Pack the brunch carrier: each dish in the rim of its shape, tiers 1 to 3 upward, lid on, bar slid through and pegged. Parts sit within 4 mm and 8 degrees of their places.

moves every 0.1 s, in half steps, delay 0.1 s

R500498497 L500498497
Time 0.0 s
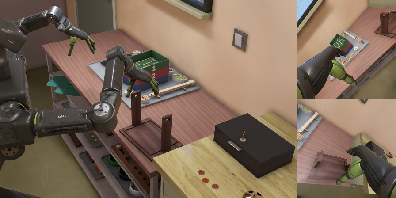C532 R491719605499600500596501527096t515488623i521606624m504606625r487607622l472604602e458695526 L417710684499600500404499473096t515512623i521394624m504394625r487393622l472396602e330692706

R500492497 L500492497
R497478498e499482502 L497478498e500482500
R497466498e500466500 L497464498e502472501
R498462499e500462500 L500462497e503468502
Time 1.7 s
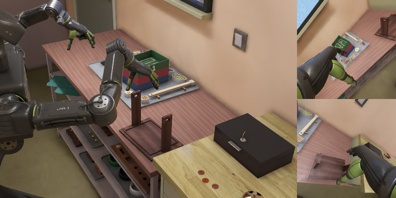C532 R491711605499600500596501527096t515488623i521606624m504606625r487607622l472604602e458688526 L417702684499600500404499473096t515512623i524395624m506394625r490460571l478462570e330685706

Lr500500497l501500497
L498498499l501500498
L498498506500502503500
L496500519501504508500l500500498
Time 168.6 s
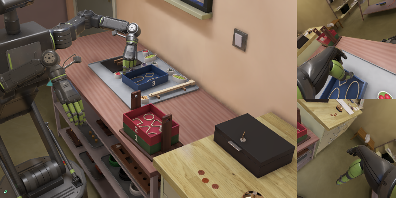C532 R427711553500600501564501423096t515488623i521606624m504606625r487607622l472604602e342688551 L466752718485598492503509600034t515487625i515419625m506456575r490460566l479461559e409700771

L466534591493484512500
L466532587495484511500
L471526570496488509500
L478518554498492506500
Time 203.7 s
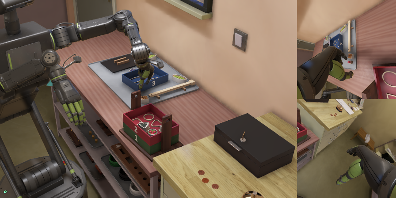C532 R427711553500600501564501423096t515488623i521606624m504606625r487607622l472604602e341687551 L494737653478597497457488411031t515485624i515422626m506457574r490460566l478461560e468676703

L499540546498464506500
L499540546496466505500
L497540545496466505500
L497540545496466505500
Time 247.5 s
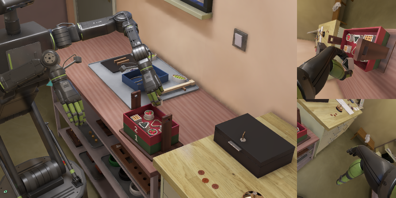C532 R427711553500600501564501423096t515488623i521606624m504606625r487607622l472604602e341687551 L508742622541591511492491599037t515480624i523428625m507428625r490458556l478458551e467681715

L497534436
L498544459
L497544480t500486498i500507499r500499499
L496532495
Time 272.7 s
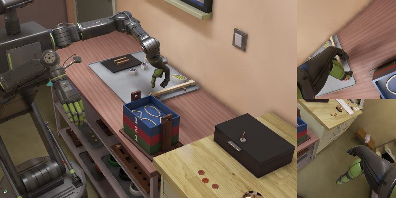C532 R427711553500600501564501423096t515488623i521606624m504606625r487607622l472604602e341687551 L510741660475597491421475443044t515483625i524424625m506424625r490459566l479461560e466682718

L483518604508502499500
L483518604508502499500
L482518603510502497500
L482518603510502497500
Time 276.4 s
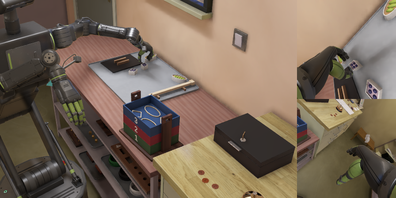C532 R427711554500600501564501423096t515488623i521606624m504606625r487607622l472604602e341687551 L493763773484596524416499446044t515483625i524424625m506424625r490459566l479461560e406711769

L498524499
L498532499e498518496
L500532500e498518496
L500528500
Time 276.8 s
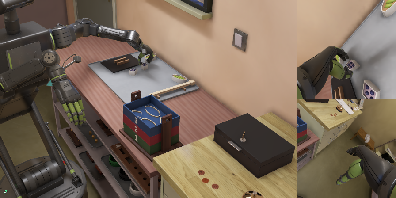C532 R427711554500600501564501423096t515488623i521606624m504606625r487607622l472604602e341687551 L493769773484596524416499446044t515483625i524424625m506424625r490459566l479461560e406713769

L498518499
L498508499
L497502500
hold
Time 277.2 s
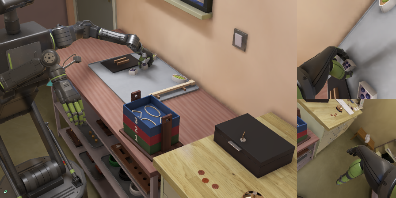C532 R427711554500600501564501423096t515488623i521606624m504606625r487607622l472604602e341687551 L493774773484596524416499446044t515483625i524424625m506424625r490459566l479461560e407714768

L498498499500502500500
hold
hold
Lt500493500i500504500m500505500
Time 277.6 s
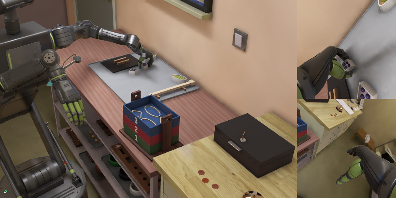C532 R427711554500600501564501423096t515488623i521606624m504606625r487607622l472604602e341687551 L493774773484596524416499447044t515483625i524424625m506424625r490459566l479461560e407714768

hold
Li500504500
Lt500495500i500504500m500505500
Lt500495500i500504500m500505500
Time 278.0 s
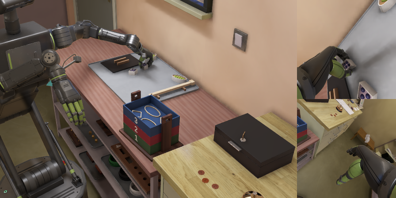C532 R427711554500600501564501423096t515488623i521606624m504606625r487607622l472604602e341687551 L493774773484596524416499447033t515477625i524428625m506428625r490459566l479461560e407714768

Lt500501500i500504500m500499500
Lt500496499i500501500m500501499
Lt501490497i499502499m500504498r500500497l500500498
Lt501483496i499505499m500507498
Lt501485496r500500497l501500497
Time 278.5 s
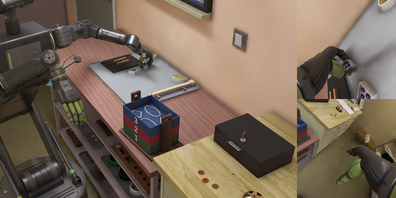C532 R427711554500600501564501423096t515488623i521606624m504606625r487607622l472604602e341687551 L493774773484596524416499447031t515476624i524429625m506429625r490459566l479461559e407714768

Li499507499m500507498r500500497l501499497
Lt501487497r500500497
Lr500500497l500500498
Lr500500497l500500498
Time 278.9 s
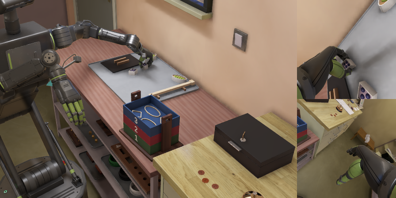C532 R427711554500600501564501423096t515488623i521606624m504606625r487607622l472604602e341687551 L493774773484596524416499447030t515474624i523429625m507429625r490460561l479460555e407714768

hold
L498496499r500499497l500499498
L497486498
L498476493500502500500
L500466480501508498500r500499498l500499498
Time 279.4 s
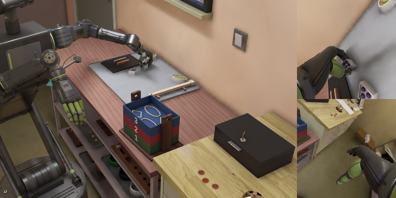C532 R427711554500600501564501423096t515488623i521606624m504606625r487607622l472604602e341687551 L493772772484596524415499447030t515474624i523429625m507429625r490459558l479460553e407714769

L504458464501514498500
L505458442500522500500
L505462425500530500500i500507498r499499499
L507468416500534500500e511496498
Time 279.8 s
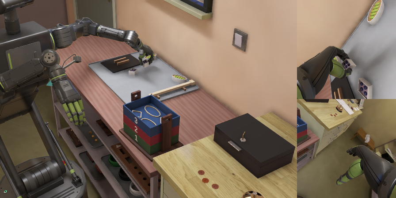C532 R427711554500600501564501423096t515488623i521606624m504606625r487607622l472604602e341687551 L494764763488596526409500459030t515474624i523429625m507429625r490458556l478459551e407711769

L509474410498536499500
L510474408498536499500
L508474411500536500500
L508474411500536500500e530496492
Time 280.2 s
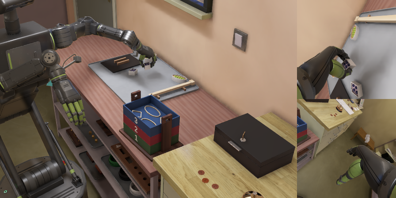C532 R427711553500600501564501423096t515488623i521606624m504606625r487607622l472604602e341687551 L497759743496596528401500485030t515474624i524429625m507429625r490458556l478459551e410709769

L509474410500536500500
L507474409498536499500
L506476410498536499500
L508474411500536500500e543492485
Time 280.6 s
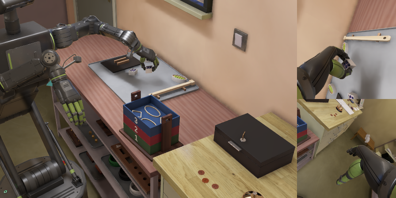C532 R427711553500600501564501423096t515488623i521606624m504606625r487607622l472604602e341687551 L500754723504596527401500512030t515474624i524430625m507429625r490458556l478459551e418707767

L508474411500536500500
L508474411498536499500
L508474411497536500500
L506474413499536502500
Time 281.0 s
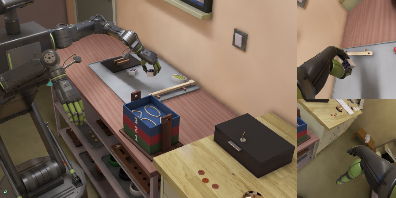C532 R427711553500600501564501423096t515488623i521606624m504606625r487607622l472604602e341687551 L502749703511596525408500539030t515474624i524430625m507429625r490458556l478459551e428704763

L506474413500536500500
L508474411498536499500
L508474411498536499500
L506474413498536499500
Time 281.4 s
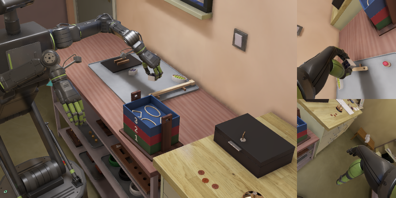C532 R427711553500600501564501423096t515488623i521606624m504606625r487607622l472604602e341687551 L505744684517596521422500563030t515474624i524430625m507429625r490458556l478459551e439700756

L508474414498536499500
L508474414498536499500
L506472413498536499500
L506472413498536499500
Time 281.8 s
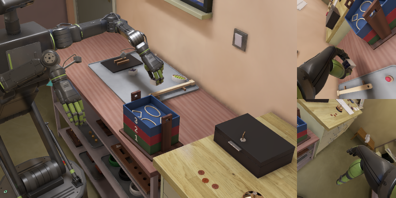C532 R427711553500600501564501423096t515488623i521606624m504606625r487607622l472604602e341687551 L508739664522596515443501582030t515474624i524430625m507429625r490458556l478459551e450695747

L506474413500536500500
L508474414500536500500e539472437
L509474413498536499500e535468434
L508476414498536499500
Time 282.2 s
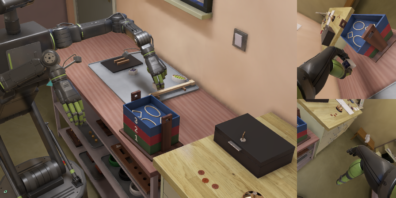C532 R427711553500600501564501423096t515488623i521606624m504606625r487607622l472604602e341687551 L510733644525596508467501595030t515474624i524430625m507429625r490458556l478459551e460690734

L508482414498536499500
L506486413498536499500
L508492414498536499500
L508494414498536499500
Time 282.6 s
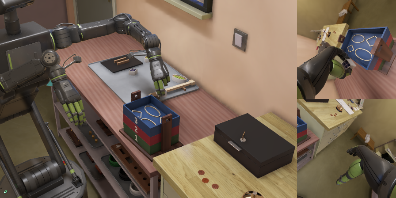C532 R427711553500600501564501423096t515488623i521606624m504606625r487607622l472604602e341687551 L513730625527596500494501600030t515474624i524430625m507429625r490458556l478459551e466685718

L508496414500536500500
L508500417500536500500
L507508423498532499500
L505524439498526499500
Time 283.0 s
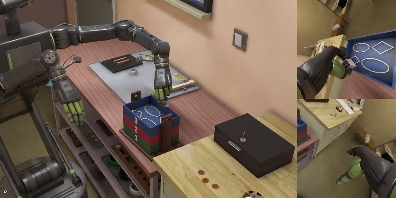C532 R427711553500600501564501423096t515488623i521606624m504606625r487607622l472604602e341687551 L516731605525597493521501598030t515474624i524430625m507429625r490458556l478459551e470685697

L503536458500520497500
L502540477500510497500e497520460
L499538492498504499500e499514482
L498526499
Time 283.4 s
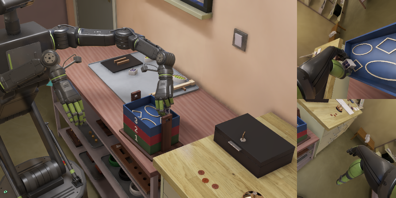C532 R427711553500600501564501423096t515488623i521606624m504606625r487607622l472604602e341687551 L517739597525596490533501594030t515474624i524430625m507429625r490458556l478459551e470690683

L497512500
hold
hold
hold
hold
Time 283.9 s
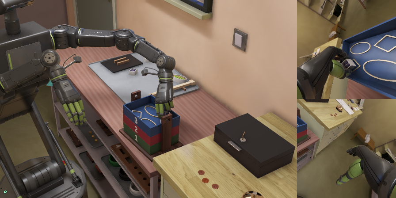C532 R427711553500600501564501423096t515488623i521606624m504606625r487607622l472604602e341687551 L517742597525596489533502594030t515474624i524430625m507429625r490458556l478459551e470691682

hold
L495496504
hold
hold
Lt502487497m499508498r500499500
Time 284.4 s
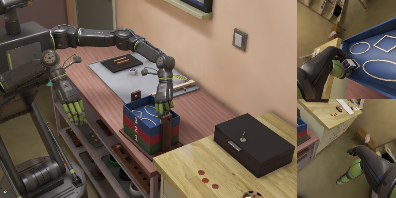C532 R427711553500600501564501423096t515488623i521606624m504606625r487607622l472604602e341687551 L517742597525596489534502594030t515474624i524430625m507429625r490458556l478459551e470691683

hold
hold
hold
hold
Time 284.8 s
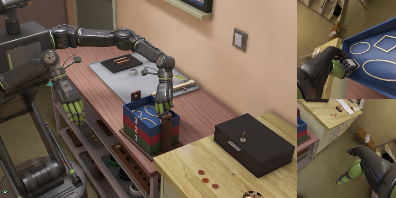C532 R427711553500600501564501423096t515488623i521606624m504606625r487607622l472604602e341687551 L517742597525596489533502594029t516475624i524430625m506430625r490457556l478459551e470691683

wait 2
L496500499502500497500
L496502499502502497500
L496506499502502497500
L496510499502502497500
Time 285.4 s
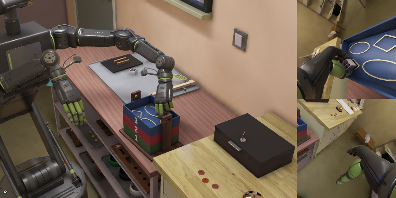C532 R427711553500600501564501423096t515488623i521606624m504606625r487607622l472604602e341687551 L517743597526596490534500594029t516475624i524430625m506430625r490457556l478459551e470691683

L496512499
L497510500
L497506500
L497502500
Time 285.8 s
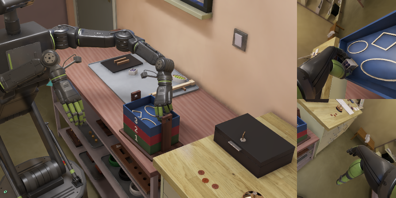C532 R427711553500600501564501423096t515488623i521606624m504606625r487607622l472604602e341687551 L517746597527596491535499594029t516475624i524430625m506430625r490457556l478459551e470692682

Lt500487497m500507498
hold
hold
Lt500493499i500503500m500503499
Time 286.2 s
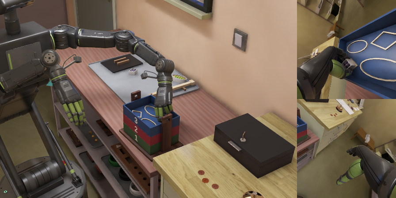C532 R427711553500600501564501423096t515488623i521606624m504606625r487607622l472604602e341687551 L517746597527596491535499594030t516475624i524430625m506430625r490457556l478459551e470693682

L496498499t501500500i500499500m499500500
Lt500502500i500498500m500498500
Lt500504500i500496500m500496500
hold
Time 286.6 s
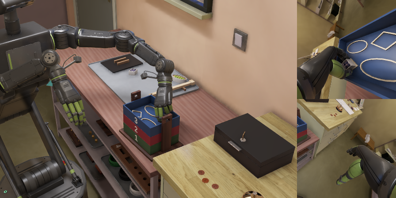C532 R427711553500600501564501423096t515488623i521606624m504606625r487607622l472604602e341687551 L517747597527596491535499594032t516476625i524428625m506429625r490457556l478459551e470693682

Lt500503500i500498500
Lt500502500i500501500r500500503l501502503
Lt500502500i500501500r500502506l501502505
L496492502i499500500r500504505l500501504
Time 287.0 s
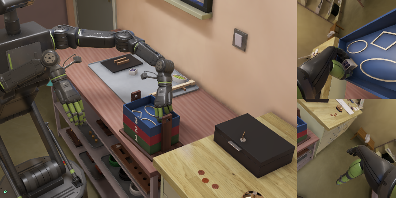C532 R427711553500600501564501423096t515488623i521606624m504606625r487607622l472604602e341687551 L517747597527596491535499594039t515480625i524426625m506426625r490457556l478459551e470693682

L496486502i500499500r500502505l500500502
L497472500r500499503l500500502
L497454500r500499503
L497450500r500500502
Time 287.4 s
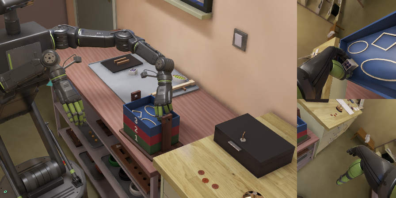C532 R427711553500600501564501423096t515488623i521606624m504606625r487607622l472604602e341687551 L517744597527596491535499594040t515481625i524426625m506426625r490460563l478460556e470692682

L496460502l500500502
L497474500r500501501
L497488500r500500501
L496494499r500500501l501500501
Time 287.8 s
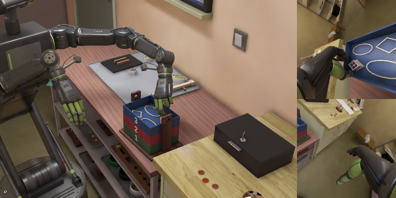C532 R427711553500600501564501423096t515488623i521606624m504606625r487607622l472604602e341687551 L517736597527596491535499594040t515481625i524426625m506426625r490460565l478461558e470688682

hold
hold
L496494509t500502500i500498500m500498500l500500501
L492492521
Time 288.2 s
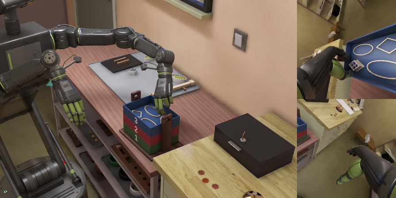C532 R427711553500600501564501423096t515488623i521606624m504606625r487607622l472604602e341687551 L517736597527596491535499594040t515481625i524426625m506426625r490460566l479461559e470688682

L487490542502498501500e504490542
L481490563503498502500m500499500e502488566
L479492584503498502500e501492580
L475494596505496504500
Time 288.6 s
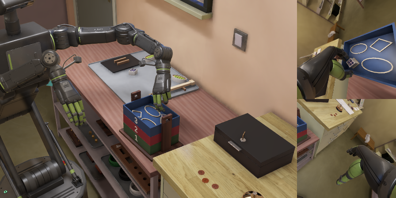C532 R427711553500600501564501423096t515488623i521606624m504606625r487607622l472604602e341687551 L514734605526596492534498594044t515483625i524424625m506424625r490460566l478461560e470686693

L473496602505496506500
L473496602505498506500
L471498600505498504500
L471500600505496504500
